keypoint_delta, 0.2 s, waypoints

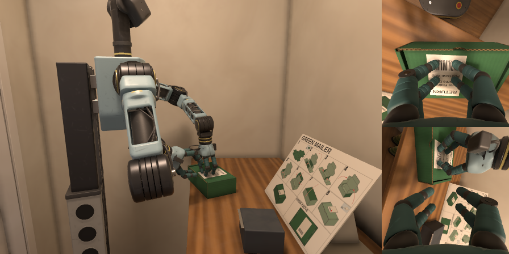R 11 322 857, 75 52 42, 45 -85 26, 40, tips 18 -28 131, 19 28 131, -19 28 131, -19 -28 131. L 70 393 981, 7 100 3, -37 0 93, 22, tips 19 19 131, 19 -19 131, -19 -19 131, -19 20 131. Base. Camera 1260, 0 19 98, 100 1 0

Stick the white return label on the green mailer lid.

R500500500497504499502497501t500500500i500500500m500500500r500500500 L499505500500501500500501500t500500500i500500500m500499500r500500500 B500500500
